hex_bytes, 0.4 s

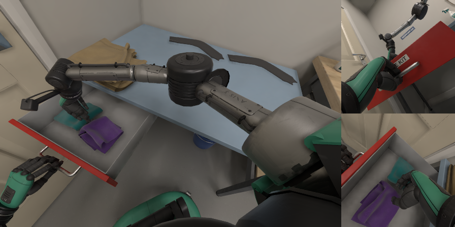R -304 455 293, 28 95 -13, -85 31 42, 30, tips 15 24 124, 21 69 125, 4 69 125, -13 69 122, -27 71 109. L -352 508 130, 36 47 81, -23 88 -41, 0, tips 16 -42 123, 22 -52 124, 4 -51 123, -13 -54 121, -27 -56 108. Base. Head -25 42. Camera 1207, 7 80 60, 100 -9 0

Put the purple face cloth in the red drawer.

81C78F8207A781A8258248007818007FF86E8008008797FE80087F8008048807FA800800800800800800FFF8008008008047EF80B800800800800800800800800800800800800800800
